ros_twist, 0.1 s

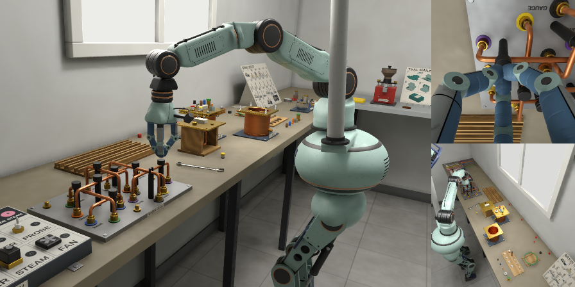R 329 591 967, 1 0 -100, 50 87 0, 0, tips 0 -6 146, 6 3 146, -4 3 146. Base. Camera -292 1450 1306, 44 -85 -28, -88 -47 5

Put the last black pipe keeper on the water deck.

twist: {linear: {x: 0.019, y: -0.074, z: 0.043}, angular: {x: 0.00, y: 0.00, z: 0.00}}
gripper: {position: 0.000}
thumb: {thumb_x: 0.000, thumb_y: -0.180, thumb_z: 0.075}
index: {index_x: 0.190, index_y: 0.105, index_z: 0.120}
middle: {middle_x: -0.195, middle_y: 0.120, middle_z: 0.125}
cmd_vel: {linear: {x: 0.000, y: 0.000}, angular: {z: 0.00}}
